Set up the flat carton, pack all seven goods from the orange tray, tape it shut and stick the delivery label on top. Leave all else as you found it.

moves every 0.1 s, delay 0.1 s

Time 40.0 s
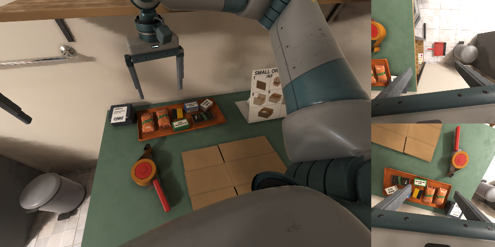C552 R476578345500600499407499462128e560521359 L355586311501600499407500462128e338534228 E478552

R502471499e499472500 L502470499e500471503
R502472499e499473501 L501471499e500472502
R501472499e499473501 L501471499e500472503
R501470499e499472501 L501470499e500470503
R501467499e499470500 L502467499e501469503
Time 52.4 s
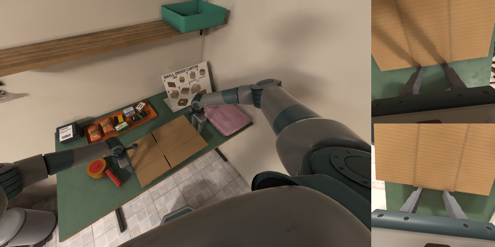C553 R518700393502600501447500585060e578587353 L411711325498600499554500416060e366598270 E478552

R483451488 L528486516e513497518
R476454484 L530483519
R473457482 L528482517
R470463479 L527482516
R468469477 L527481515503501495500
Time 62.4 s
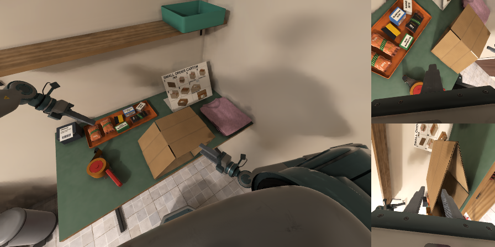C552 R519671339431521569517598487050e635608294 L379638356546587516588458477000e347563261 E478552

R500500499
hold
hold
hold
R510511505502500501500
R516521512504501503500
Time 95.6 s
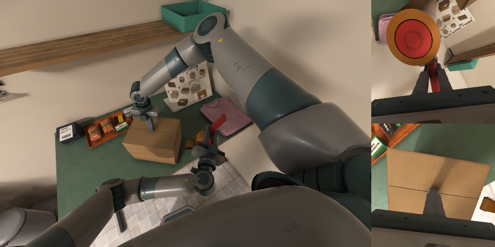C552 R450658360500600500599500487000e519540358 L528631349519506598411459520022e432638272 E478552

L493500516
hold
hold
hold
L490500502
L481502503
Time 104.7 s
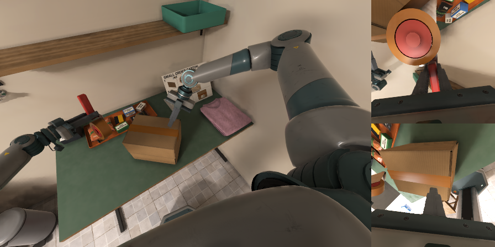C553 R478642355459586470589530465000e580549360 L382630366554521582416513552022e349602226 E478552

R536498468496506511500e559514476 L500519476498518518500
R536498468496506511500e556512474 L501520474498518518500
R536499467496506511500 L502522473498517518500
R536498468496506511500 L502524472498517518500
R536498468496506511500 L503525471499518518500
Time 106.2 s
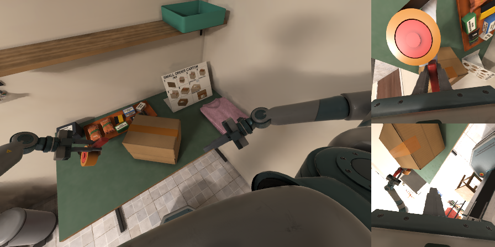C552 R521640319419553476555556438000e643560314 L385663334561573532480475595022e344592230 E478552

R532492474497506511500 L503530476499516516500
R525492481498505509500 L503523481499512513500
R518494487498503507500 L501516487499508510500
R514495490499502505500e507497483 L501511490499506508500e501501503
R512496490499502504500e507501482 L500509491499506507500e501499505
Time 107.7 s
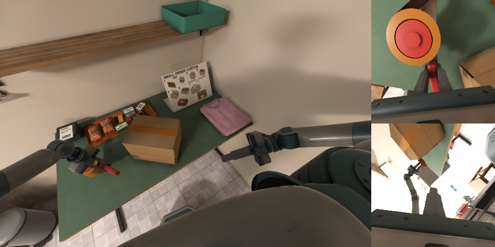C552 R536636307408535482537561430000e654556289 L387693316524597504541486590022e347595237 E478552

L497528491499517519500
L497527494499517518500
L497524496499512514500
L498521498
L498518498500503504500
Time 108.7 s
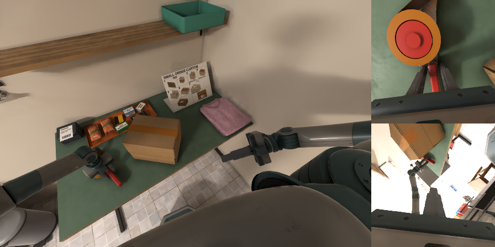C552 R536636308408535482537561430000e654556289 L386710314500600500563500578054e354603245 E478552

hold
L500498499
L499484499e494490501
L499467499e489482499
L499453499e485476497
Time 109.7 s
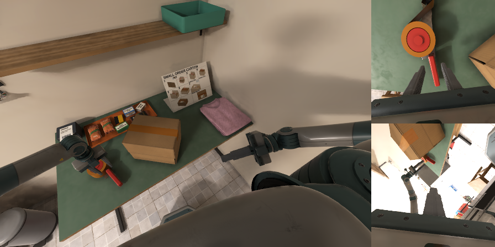C552 R536636308408535482537561430000e654556289 L387689314502600499567500574049e348592244 E478552

L524447501496522486480
L528452501497522485500
L530458502499520483500
L532463502500519482500
L531467502503518481500
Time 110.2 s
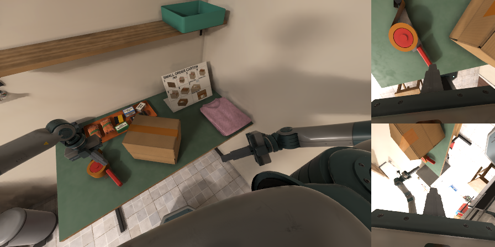C552 R536636308408535482537561430000e654556289 L397667314520598491586487549000e345583246 E478552

L531470502505517480500
L530473502507516480500
L529476502508515479500
L527478502510514479500
L526479503511512479500
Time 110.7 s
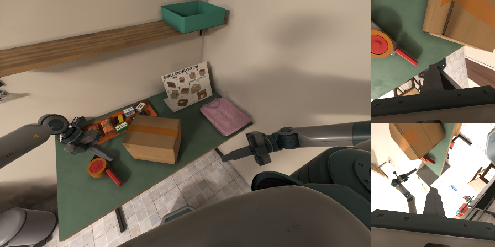C552 R536636308408535482537561430000e654556289 L409655316543590491588460526000e345583245 E478552

L525480503512512480500
L524480504513511480500
L523481504514511481500
L523481504515511481500
L523481504516511481500
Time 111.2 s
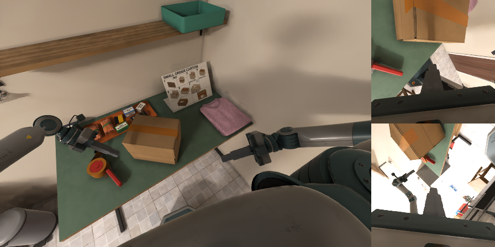C552 R536636308408535482537561430000e654556289 L419648318565576496576435504000e345587241 E478552

L523481505516511482500
L524480506517511482500
L524480507517511483500
L525480508517511483500
L524479508517511484500
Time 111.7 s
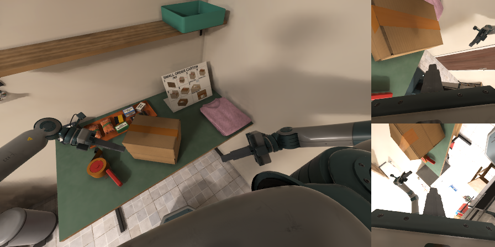C552 R536636308408535482537561430000e654556289 L428640321581558500557421476000e347593240 E478552

L519484506512508488500
L511490503507505493500
hold
hold
hold
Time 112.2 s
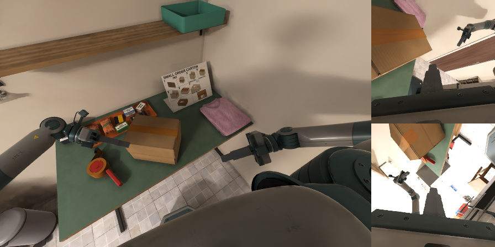C552 R536636308408535482537561430000e654556289 L434636323588547499544419461000e350599242 E478552

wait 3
L499500498
hold
L498500497
hold
hold
L500499499
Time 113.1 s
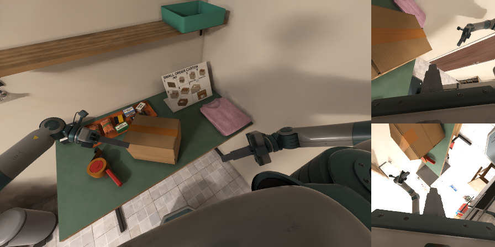C552 R536636308408535482537561430000e654556289 L434636323588547499543419461000e350599241 E478552

hold
B502500500
B509500502
B521501504
B532501505
B541501507
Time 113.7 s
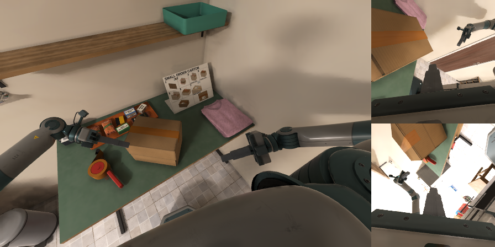C552 R535636309408535483537562430000e654556290 L433635324588548500544419461000e350599243 E478552

B549501508
B554502509
B555502509
B554502510
B551502509
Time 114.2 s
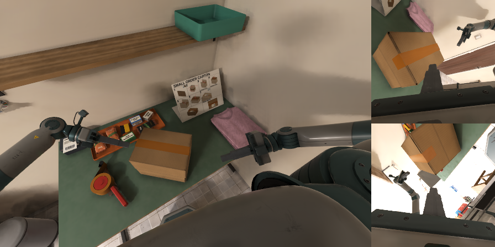C553 R536636308408535482537561430000e656556286 L434636323588547499543419461000e352599239 E478552

B545502508
B537501506
B527501505
B516500503
hold
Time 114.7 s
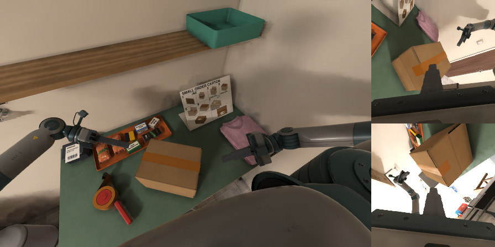C553 R536636307408535482537561430000e655556286 L434636322588547499543418462000e351598239 E478552

hold
hold
hold
hold
hold
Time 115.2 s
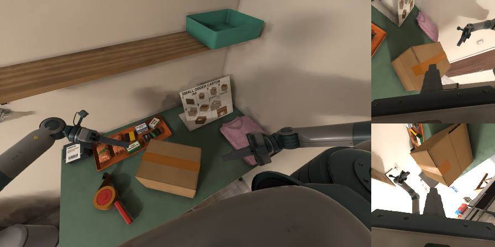C552 R536636308408535483537561430000e654556290 L434636323588547500543419461000e350599242 E478552

hold
hold
hold
hold
hold
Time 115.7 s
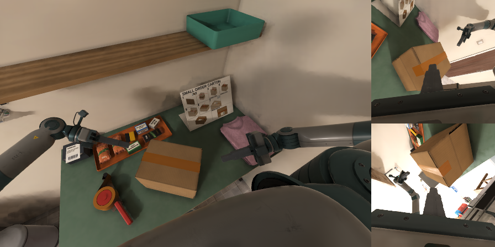C552 R536636308408535482537561430000e654556289 L434636323588547499543419461000e350599242 E478552

hold
R500500499 L500500499
R500504498e500505501 L500504499e500505501
R500510498e500511501 L500510498e500511501
R500518498e500520501 L499518498e500519501
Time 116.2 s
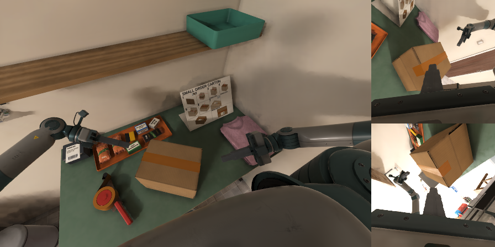C552 R536636307408535482537561430000e654555289 L434636323588547499543419461000e350598242 E478552

R499525499e499525503 L499525499e501526501
R499532499e498529507 L499532499e502531501
R499534499e497531508 L500535499e502533501
R500533499e498531505 L500533499e501532501
R500532499e499531503 L500531498e501531501
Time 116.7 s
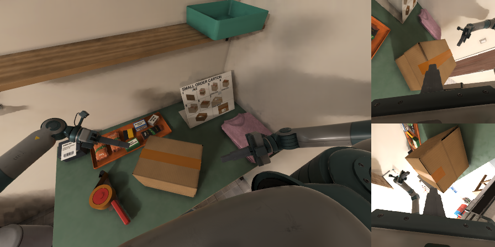C552 R536637308408535482537561430000e654555291 L434637323588547499543419461000e350598242 E478552

R500528499e500530501 L500528498e501529501
R500527499e499528502 L500527498e501528501
R500525499e500526501 L500525499e500527501
R500527498e500528502 L500527499e500529501
R500529498e500530501 L500528499e500530501
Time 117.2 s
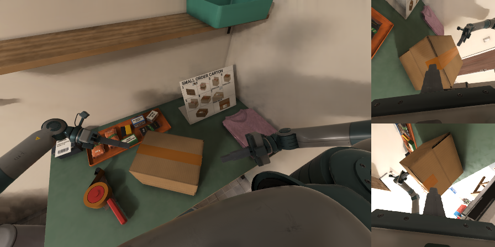C552 R536637308408535482537561430000e654555291 L434637323588547499543419461000e351598242 E478552

R500530499e500531501 L499530499e501531501
R500529499e500530501 L499529499e501530501
R500527499e500529501 L499528499e501529501
R500526499e500528500 L500526498e500528501
R500522499e501528496 L500522498e499526501
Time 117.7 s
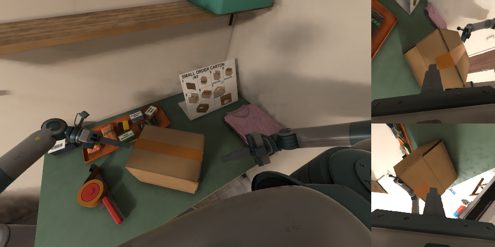C552 R536637308408535482537561430000e654555291 L434638323588547499543419461000e351598242 E478552

R500516499e501522496 L500516499e499520501
L500508499
hold
hold
hold
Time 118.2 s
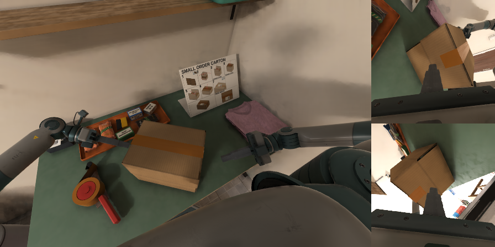C552 R536636308408535482537561430000e654556289 L434636323588547499543419461000e350599242 E478552

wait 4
R499499498
R499499498500499499500
hold
hold
R499499499501498499500e498498508
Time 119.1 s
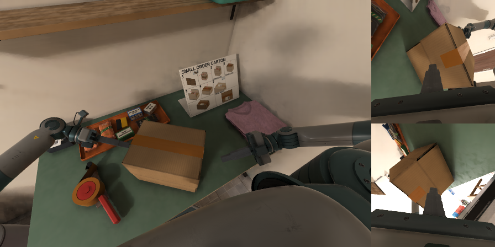C552 R536636307409536482538561430000e654556290 L434636323588547499543419461000e350599242 E478552

R499499498e497497509
R499500498500498499500e498496509
R499499498500498499500e497498509
R498499498500498499500e497499508
R498499497501497499500e498498509
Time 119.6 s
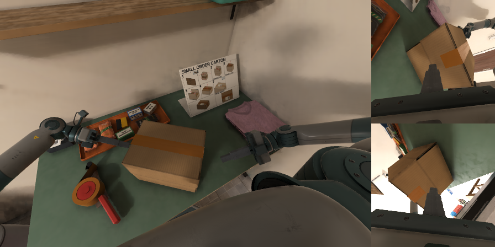C552 R536636307409537480540561432000e653555292 L434636323588547499543419461000e350599242 E478552

R497499497501497499500e497499509
R497500497500497499500e497499510
R496499497500497499500e497500510
R496499497500497499500e497501510
R495499496500497499500e497501510
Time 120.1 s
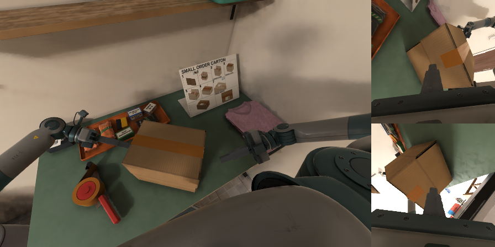C552 R535636307411539476544560434000e652554295 L434636323588547499543419461000e350599242 E478552

R495500496500497499500e496502510
R494500496501497500500e497503511
R493499496500497500500e495504510
R492499495500496500500e496505511
R492499495500496500500e495505510
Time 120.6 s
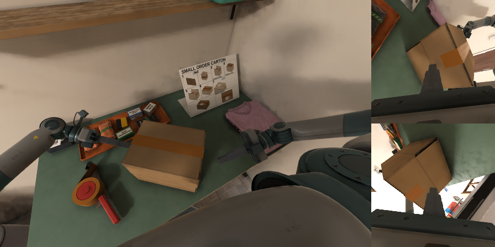C552 R532636305412539472547560436000e651554298 L434636323588547499543419461000e350599242 E478552

R492500494500496500500e496506511
R491499494500497501500
R490499494500497501500
R490499494500497501500
R490499494500497501500e495507510
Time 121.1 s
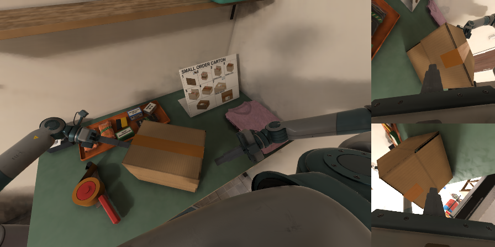C552 R529636303413538468550560438000e649556302 L434636323588547499543419461000e350599242 E478552

R490499494e495508509
R490499494499498502500e495508507
R490498494e498514502 Le501501501
R489498493499498502500e499515500
R489498493499499502500e499517498
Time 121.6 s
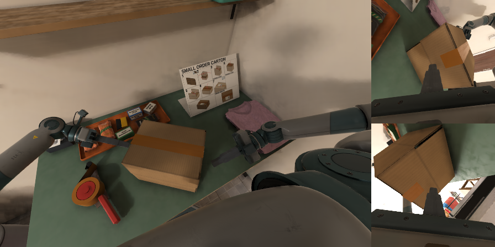C552 R526635302414537465551561439000e648559305 L434635323588547499543419461000e350598241 E478552

R488499493499499502500e499520497
R487499493500499503500e499522496
R487498494499500503500e500522494
R488498494e500520494
R491498495499501503500e500520492
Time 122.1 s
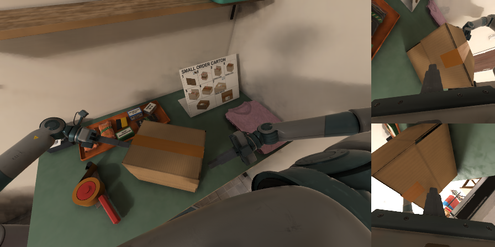C552 R522635300414534463550561439000e647564304 L434636323588547499543419461000e350599241 E478552

R493498497500502503500e501516491
R494499498e502516490
R495498498500502502500e502513490
R496498498499503501500e502512489
R498498499499503501500e503510488
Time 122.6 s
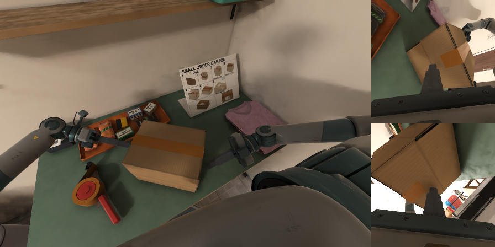C552 R519635299412531464547563438000e648570301 L434636323588547499543419461000e350599242 E478552

R499499500500503501500e503510488
R500499500500503501500e503510487
R501499501500504501500e504507486
R502499501e504507486
R503500501500504500500e503506486
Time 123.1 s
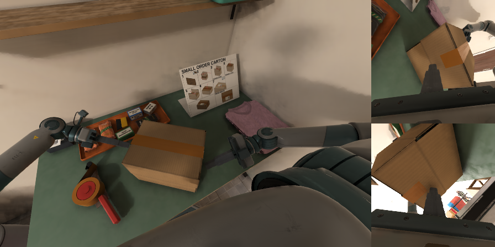C552 R518634299410530468543563435000e649574296 L434636323588547499543419461000e350599242 E478552

R504500502500504500500e503507485
R504500502500504499500e504505485
R505500502500504499500e504503485
R506500502500504499500e504501486
R507500502500504499500e504501485
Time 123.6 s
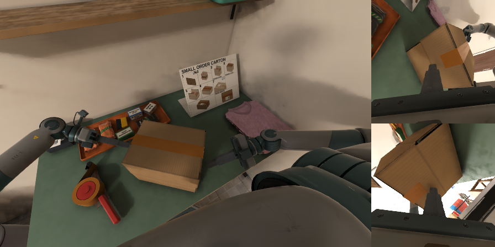C552 R520635300409530472541562433000e651575290 L434636323588547499543419461000e350599242 E478552

R507500502e504501487
R507500502501503499500e504499488
R507500503501503499500e504499488
R507500503500504498500e503498489
R507500502
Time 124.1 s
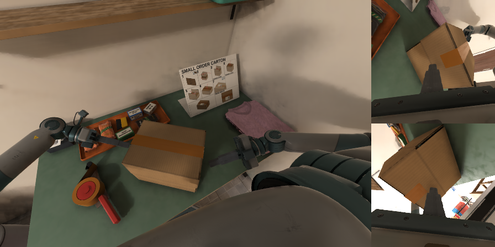C552 R523635302408532477538562432000e653575285 L434636323588547499543419461000e350599242 E478552

R507500501500503498500
R507501501
R507500501501502499500
R506500502501502499500
R506500501501502499500
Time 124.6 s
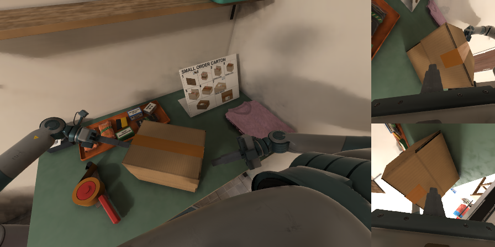C552 R525635303408534481537562431000e654574281 L434636323588547499543419461000e350599242 E478552

R505500501500502499500
R504500500500502499500
R503499500
R503499500500501499500
hold
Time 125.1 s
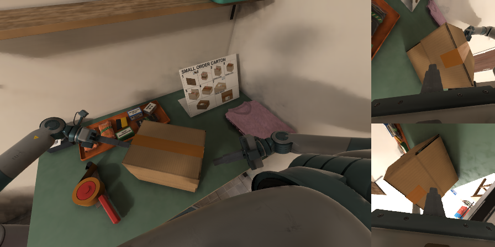C552 R527636304408535483536561430000e655573278 L434636323588547499543419461000e350599242 E478552

hold
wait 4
R501500498
hold
hold
R500499499
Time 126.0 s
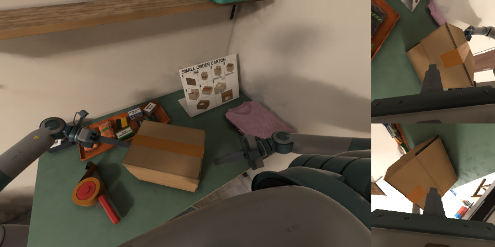C552 R528636304408535483536561430000e655572278 L434636323588547499543419461000e350599242 E478552

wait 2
R491499501e496498518 L504499498
R482499503e493500529 L509499497
R476499504e490505533 L514500497
R474499506e490513526 L515500497
R476498505501500500500e490518518 L516499497
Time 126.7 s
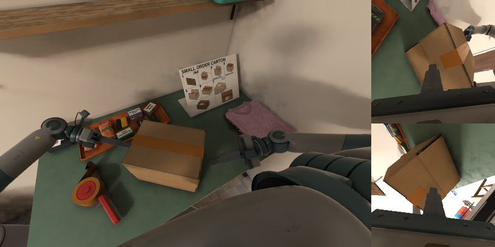C552 R523636305408535483536561430000e653573284 L436636322588547500544419461000e350599242 E478552

R479498503e491519512 L515499496
R483498502e492518508 L514499495
R487499501 L512499496
R491499501 L509499497
hold
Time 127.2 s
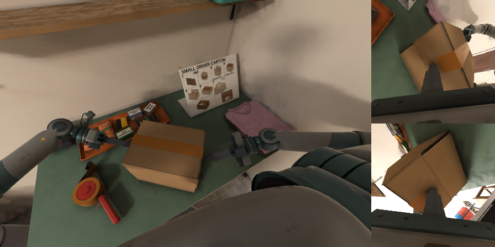C552 R515636307408535483536562430000e650579289 L442636321588547499544419461000e351600243 E478552

R496495499497500501500 L505495497497501500500
R497488498493500502500 L504488496493501500500
R497480498488500503500 L504480495488500501500
R497474497483500504500 L504474495483500502500
R497474498480500506500 L504474493479500502500
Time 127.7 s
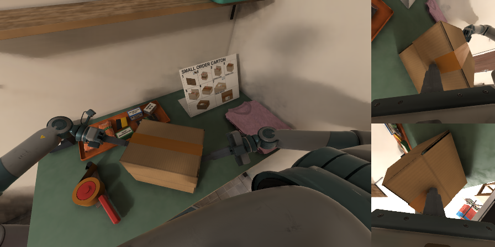C552 R515633306408533481536557427000e650580290 L442633321587548497545417466000e351598244 E478552

R497477498477501507500 L504477493477499501500
R497482499476502507500 L504482492475499500500
R496486499476502507500 L503486492474498499500
R496489500476502507500e492536482 L503490492474498499500
R496491501476503507500e490541477 L503493492474497498500
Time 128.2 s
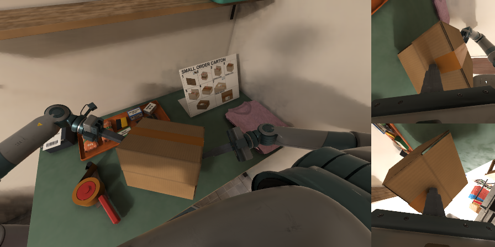C552 R514625306406520474532535412000e649584287 L442625319587547484547412494000e351593251 E478552

R496493502476504507500e489542474 L503494492475496497500
R496493503476504506500e488539476 L503494492475494496500
R495493503476504505500e488535477 L503493492475493495500
R495492504477504504500e489531478 L503493492476493495500
R495492504477505503500e489527479 L503493492476492494500
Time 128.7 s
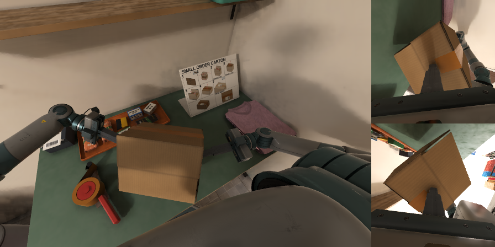C552 R514623307403503474526507404000e646597278 L441623317590536475543414528000e352592254 E478552

R496493505477505502500e490524479 L504494492476491494500
R496493506477505501500e491521480 L504494492477490494500
R496494506478505500500e491519482 L504495493477490493500
R496494506478505499500e493516484 L504495493478489493500
R496496506478505499500e494513486 L505497494478488493500
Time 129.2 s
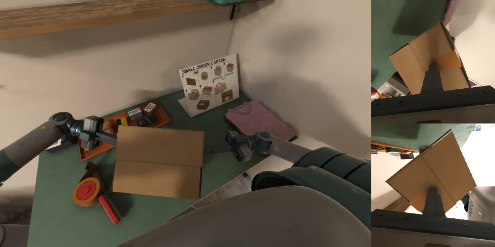C552 R514621310402494481520477405000e643606270 L441621315595521477531425559000e351594250 E478552

R496496507479505498500e495510488 L505497494478488493500
R496497507479505497500e496507491 L505498494478487493500
R495498508479505496500e497505494 L505499494479487494500
R495499507479504495500e498503498 L505500494479486494500
R495500508479504494500e502496504 L506500494479486494500
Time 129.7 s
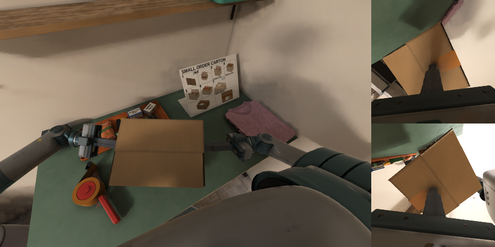C552 R513620313401494489512449415000e642609264 L441620313599508490513444582000e349597241 E478552

R495500508480503493500e506489513 L506501495479485494500
R496501508480503492500e510480522 L506502495479485494500
R496502508480502491500e511477526 L506503495479485495500
R496503508480502490500e509477527 L506503496480485495500
R496504508480501490500e508476530 L505503496480485495500
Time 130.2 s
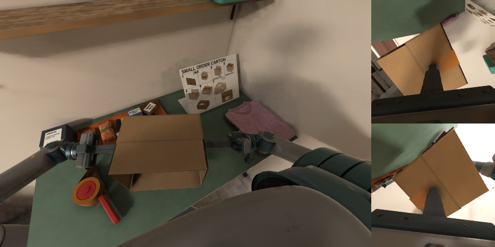C552 R513621317400502495503427432000e645603268 L441621312600500509491470595000e346597229 E478552

R497505508480501489500 L505504497480484495500
R496506508480500489500 L505506497479484496500
R496506509481500488500 L505506497479484496500
R496507509481499488500 L505507497478485497500
R497506507485499489500 L505506498482488497500
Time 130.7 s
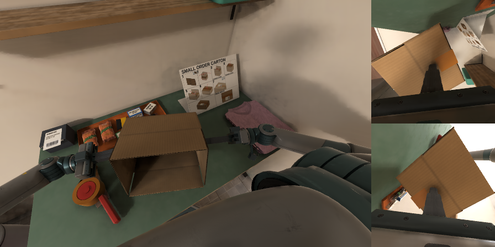C552 R512623321401515493490411455000e648592282 L441624311595500531469498595000e344595218 E478552

R498504504490500493500 L505503498
hold
R498500498
hold
hold
